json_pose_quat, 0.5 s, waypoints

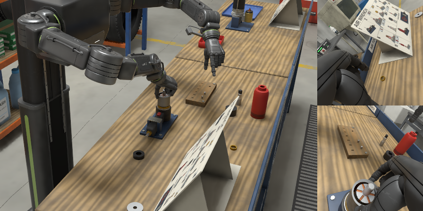R 380 132 116, -22 17 -96, 61 80 0, 28, tips 12 11 105, 13 65 105, 6 38 53, -9 36 47, -19 35 43. L 520 218 223, 7 -16 -98, -67 73 -16, 55, tips 13 7 104, 12 -85 105, 5 -36 62, -8 -34 55, -18 -32 50. Base. Camera 1070 -1224 920, -41 77 -49, 87 48 4
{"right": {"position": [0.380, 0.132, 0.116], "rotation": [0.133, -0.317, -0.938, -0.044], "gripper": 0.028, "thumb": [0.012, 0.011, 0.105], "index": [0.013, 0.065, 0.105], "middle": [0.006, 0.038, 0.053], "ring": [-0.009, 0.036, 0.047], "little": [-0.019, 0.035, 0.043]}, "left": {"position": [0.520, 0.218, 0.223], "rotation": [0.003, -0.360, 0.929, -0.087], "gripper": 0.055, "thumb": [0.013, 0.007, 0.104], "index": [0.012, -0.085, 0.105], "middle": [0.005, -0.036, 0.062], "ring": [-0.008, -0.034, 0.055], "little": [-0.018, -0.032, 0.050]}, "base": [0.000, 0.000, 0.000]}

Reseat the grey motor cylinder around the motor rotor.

{"right": {"position": [0.380, 0.132, 0.114], "rotation": [0.132, -0.317, -0.938, -0.046], "gripper": 0.013, "thumb": [0.013, 0.021, 0.104], "index": [0.014, 0.056, 0.104], "ring": [-0.009, 0.035, 0.047], "little": [-0.018, 0.035, 0.043]}, "left": {"position": [0.511, 0.223, 0.224], "rotation": [0.003, -0.317, 0.945, -0.086], "gripper": 0.049, "thumb": [0.013, 0.001, 0.104], "index": [0.012, -0.080, 0.105], "little": [-0.017, -0.032, 0.049]}}
